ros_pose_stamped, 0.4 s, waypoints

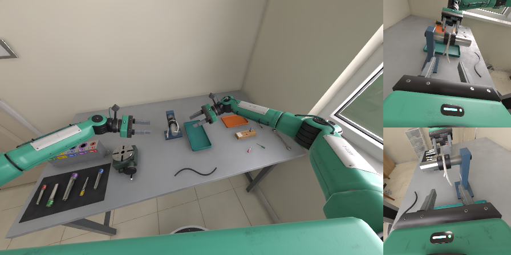R 658 -54 151, -17 91 -38, 98 18 -1, 58. L 614 183 166, 18 -93 -33, -98 -19 0, 58. Camera 137 -5 630, 70 -5 -71, -7 -100 0
right_pose: {position: {x: 0.6579, y: -0.0538, z: 0.1514}, orientation: {x: -0.531, y: -0.637, z: -0.355, w: 0.431}}
right_gripper: {position: 0.0580}
left_pose: {position: {x: 0.6138, y: 0.1833, z: 0.1660}, orientation: {x: 0.631, y: -0.518, z: 0.446, w: 0.367}}
left_gripper: {position: 0.0576}

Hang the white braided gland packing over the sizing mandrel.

finished: true
